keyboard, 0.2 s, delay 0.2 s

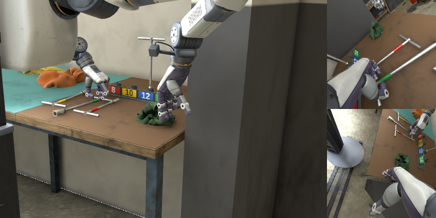R 43 337 1055, 25 92 -29, -56 39 73, 96, tips 15 -12 123, 21 106 124, 4 106 125, -13 107 122, -28 104 102. L -251 431 1502, 0 100 0, -87 0 49, 13, tips 18 -27 107, 17 -67 108, 6 -43 74, -10 -40 66, -21 -39 60. Camera 439, 1 29 96, 100 -3 0

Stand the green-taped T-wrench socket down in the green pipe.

L> f3 x7 thumb 0 -3 0 index 0 3 0
